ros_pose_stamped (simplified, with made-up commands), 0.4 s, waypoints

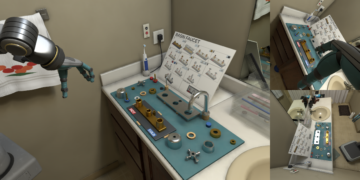R 330 -261 342, 0 0 -100, 100 0 0, 81, tips 13 -10 103, 18 89 104, 3 90 105. Base. Camera 34 -713 630, 66 52 -54, 56 -82 -11
pose: {position: {x: 0.3297, y: -0.2606, z: 0.3418}, orientation: {x: 0.707, y: 0.707, z: 0.000, w: 0.001}}
gripper: {position: 0.0806}
thumb: {thumb_x: 0.0126, thumb_y: -0.0103, thumb_z: 0.1033}
index: {index_x: 0.0178, index_y: 0.0890, index_z: 0.1043}
middle: {middle_x: 0.0034, middle_y: 0.0896, middle_z: 0.1053}
base: {forward: 0.0000, left: 0.0000, turn_left: 0.000}

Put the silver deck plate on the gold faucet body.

pose: {position: {x: 0.3300, y: -0.2621, z: 0.3415}, orientation: {x: 0.707, y: 0.707, z: 0.000, w: 0.000}}
base: {forward: -0.0085, left: -0.1001, turn_left: 0.225}
